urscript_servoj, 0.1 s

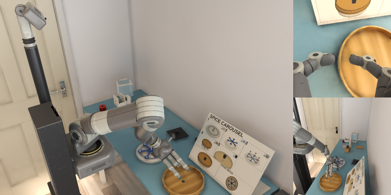R joints 63 59 51 145 55 -73 49, 496 -130 53, 55 -30 -78, -30 -94 14, 28, tips 0 -27 157, 30 124 157, 0 25 160, -30 125 157. Torso joints 847. Camera -187 -1023 1073, 44 76 -47, 85 -52 -5
servoj([1.1018, 1.0235, 0.8975, 2.5326, 0.9673, -1.2779, 0.8476])
rq_move(208)
set_thumb([0.000, -0.027, 0.157])
set_index([0.030, 0.124, 0.157])
set_middle([0.000, 0.025, 0.160])
set_ring([-0.030, 0.125, 0.157])
set_torso([0.847])

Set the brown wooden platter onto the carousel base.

servoj([1.0899, 1.0472, 0.8788, 2.5221, 0.9531, -1.2925, 0.8590])
rq_move(216)
set_thumb([0.000, -0.023, 0.157])
set_middle([0.000, 0.021, 0.160])
